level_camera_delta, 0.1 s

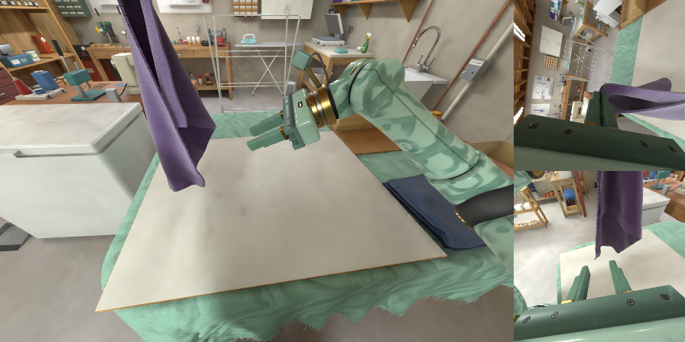R -3 192 319, -86 50 12, 7 -12 99, 36. L -197 -87 391, 22 43 87, 0 90 -44, 4. Base. Head 0 42. Camera 1301, 0 67 74, 100 0 0

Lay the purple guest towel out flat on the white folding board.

R479490503497500514500 L500500500500500500496
